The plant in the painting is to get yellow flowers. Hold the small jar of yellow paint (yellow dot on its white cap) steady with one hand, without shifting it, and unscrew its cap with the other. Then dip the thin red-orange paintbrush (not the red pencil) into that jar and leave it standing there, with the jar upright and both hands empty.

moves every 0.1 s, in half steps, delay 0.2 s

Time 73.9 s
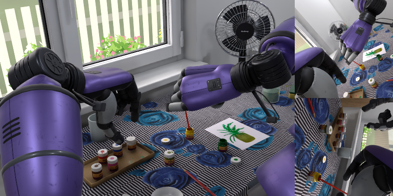C523 R526625510477557579403497474029t528545700i527623707m511576630r483571616l463568605e658549543 L477612454517594529453534419034t526460718i527375719m511424630r483429616l463432604e474611307

R555446468471490497500t500498501
R558448471467490498500t500498499
R556450472467490498500t500501499e597468526
R552452475470490499500e591466520
R541462482477494500500
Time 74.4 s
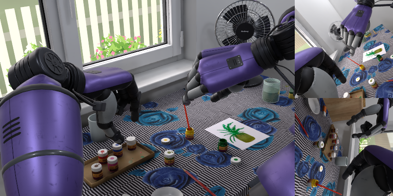C523 R539613498471574560406490466048t526530718i526631719m511576630r483571616l463568605e680539551 L477612454517594529453534419034t526460718i527375719m511424630r483429616l463432604e474611307

R526476488483496500500
R511490494
R503496497
hold
hold
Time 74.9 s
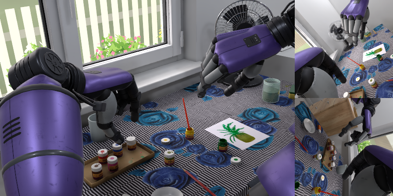C523 R546606493467582546409485463046t526532718i526631719m511576630r483571616l463568605e692535553 L477612454517594529453534419034t526460718i527375719m511424630r483429616l463432604e474611307

hold
hold
hold
hold
hold
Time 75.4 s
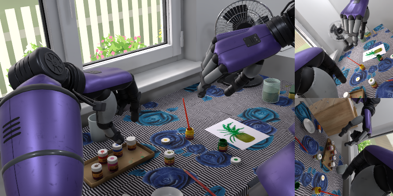C523 R546606493468583546408485463046t526532718i526631719m511576630r483571616l463568605e691535552 L477612454517594529453534419034t526460718i527375719m511424630r483429616l463432604e474611307

hold
hold
hold
hold
hold
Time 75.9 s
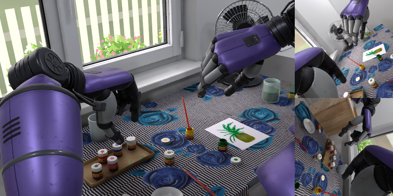C523 R546606493468583546408485463046t526532718i526631719m511576630r483571616l463568605e691535552 L477612454517594529453534419034t526460718i527375719m511424630r483429616l463432604e474611307

hold
hold
hold
hold
hold
